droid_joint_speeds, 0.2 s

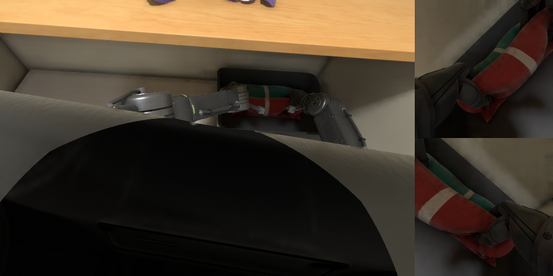R joints 31 16 -15 53 34 -33 -11, 656 -247 31, 18 11 -98, 98 11 19, 21, tips 13 22 105, 18 55 106, 4 55 105, -11 50 102, -23 51 92. L joints 49 -10 -73 31 3 -32 69, 633 -76 30, 17 -11 -98, -98 12 -19, 20, tips 14 -22 105, 18 -55 105, 4 -54 105, -11 -49 103, -23 -50 92. Torso joints 841. Base. Camera 119 20 590, 52 2 -85, 14 -99 7

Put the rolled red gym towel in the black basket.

[0.08, -0.02, -0.02, -0.15, 0.07, 0.05, -0.08, 0.78, 0.000, 0.000, 0.000, 0.000, 0.000, 0.000, 0.000, 0.000, 0.000, 0.000, 0.000, 0.000, 0.000, 0.000, 0.000, 0.09, -0.12, -0.16, -0.31, 0.15, 0.17, 0.04, 0.79, 0.000, 0.000, 0.000, 0.000, 0.000, 0.000, 0.000, 0.000, 0.000, 0.000, 0.000, 0.000, 0.000, 0.000, 0.000, 0.001, 0.000, 0.000, 0.00]
